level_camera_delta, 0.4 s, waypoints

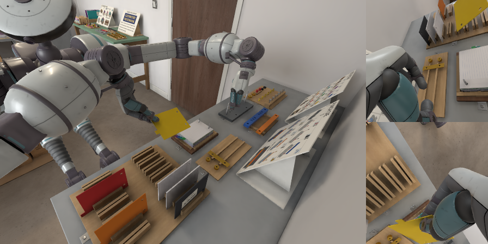R -88 402 521, 84 53 -12, -41 76 50, 0, tips 22 48 153, 25 64 155, 9 56 78. L 254 423 677, 0 100 0, 30 0 95, 12, tips 24 -35 133, 26 -81 135, 8 -54 93. Base. Camera 584, 4 62 79, 100 -6 0

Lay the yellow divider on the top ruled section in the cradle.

R560540550475496478501t503517494i503483493m500500500 L499500499500500500499t500500500i500499499m500499499 B500500500
